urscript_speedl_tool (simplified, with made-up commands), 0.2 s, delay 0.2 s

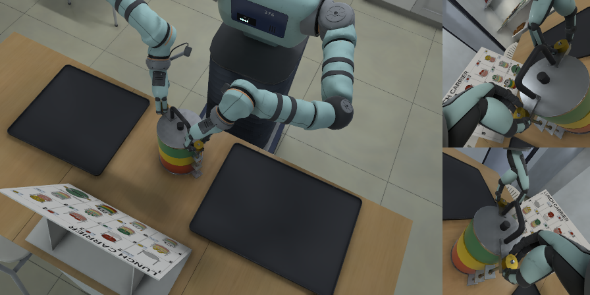R -90 942 667, 0 100 0, -3 0 -100, 20, tips 13 23 104, 20 56 105, 5 55 104. L 17 941 544, 1 100 0, 92 -1 39, 19, tips 17 -26 104, 20 -57 105, 5 -58 105. Base. Camera 1125, 7 87 49, 100 -8 0

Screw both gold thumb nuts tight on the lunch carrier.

right: speedl(in_tool([0.000, 0.000, 0.000, 0.00, 0.00, 0.00]), a=5)
right: rq_move(185)
right: set_thumb([0.001, -0.025, 0.003])
right: set_index([0.002, 0.019, 0.002])
right: set_middle([0.000, 0.017, 0.000])
left: speedl(in_tool([0.002, 0.003, 0.000, 0.00, 0.01, 0.16]), a=5)
left: rq_move(186)
left: set_thumb([0.003, 0.013, 0.003])
left: set_index([0.000, -0.011, 0.001])
left: set_middle([0.000, -0.013, 0.003])
set_base([0.000, 0.000, 0.00])
